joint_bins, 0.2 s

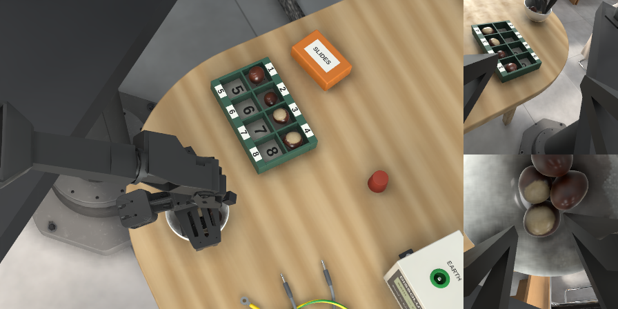R joints 32 29 92 6 67 163, 410 -226 40, -17 1 -99, 72 -68 -13, 38. L joints 23 -11 137 87 49 66, 321 194 206, 18 -89 -41, -97 -22 5, 66. Camera 625 -545 1199, -16 35 -92, 88 47 3

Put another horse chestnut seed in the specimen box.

128 131 130 128 123 128 145 128 128 128 128 128 128 255
